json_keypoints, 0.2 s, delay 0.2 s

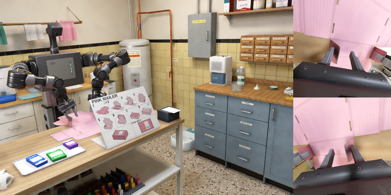R 414 -90 65, 8 29 -95, 0 -96 -29, 51. L 413 87 65, 8 -29 -95, 0 -96 29, 50. Base. Camera 1968 -767 643, -72 64 -28, 68 73 -5
{"right": {"points": [404.3, -124.7, 179.4, 413.7, -55.8, 75.3, 413.7, -123.7, 54.6]}, "left": {"points": [403.8, 121.9, 179.7, 413.3, 53.5, 75.6, 413.3, 120.2, 55.1]}, "base": [0.0, 0.0, 0.000]}

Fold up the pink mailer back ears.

{"right": {"points": [405.6, -137.6, 151.2, 414.3, -42.0, 71.0, 414.1, -101.1, 31.8]}, "left": {"points": [405.1, 135.1, 150.6, 413.7, 39.6, 70.5, 413.4, 97.5, 31.8]}}
